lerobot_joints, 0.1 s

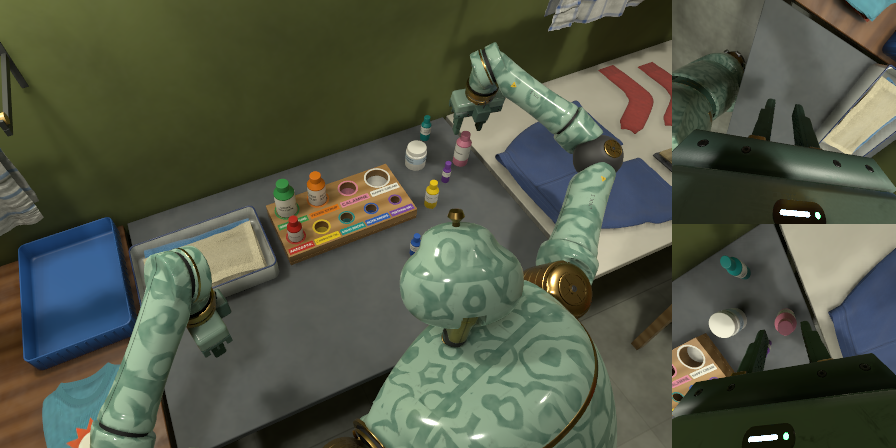R joints 146 70 -95 88 -139 133 -4, 591 -486 126, 17 -11 -98, -48 -87 2, 46. L joints 154 58 -88 110 -120 151 83, 480 285 191, 1 0 -100, 100 -6 1, 25. Torso joints 58. Base. Camera 63 326 967, 48 -36 -80, -64 -77 -4
{"right_j1.pos": 145.6, "right_j2.pos": 69.7, "right_j3.pos": -95.2, "right_j4.pos": 88.0, "right_j5.pos": -139.4, "right_j6.pos": 133.4, "right_j7.pos": -3.8, "right_grip.pos": 42, "left_j1.pos": 154.3, "left_j2.pos": 58.5, "left_j3.pos": -88.0, "left_j4.pos": 110.0, "left_j5.pos": -120.4, "left_j6.pos": 150.9, "left_j7.pos": 82.7, "left_grip.pos": 23, "t1.pos": 58.1, "forward.pos": 0.0, "left.pos": 0.0, "turn_left.pos": 0.0}

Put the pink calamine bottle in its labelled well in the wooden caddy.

{"right_j1.pos": 145.2, "right_j2.pos": 70.0, "right_j3.pos": -95.1, "right_j4.pos": 88.2, "right_j5.pos": -139.2, "right_j6.pos": 132.9, "right_j7.pos": -3.5, "right_grip.pos": 42, "left_j1.pos": 154.3, "left_j2.pos": 58.5, "left_j3.pos": -88.0, "left_j4.pos": 110.0, "left_j5.pos": -120.4, "left_j6.pos": 150.9, "left_j7.pos": 82.7, "left_grip.pos": 23, "t1.pos": 58.0, "forward.pos": 0.1, "left.pos": -0.2, "turn_left.pos": 0.0}
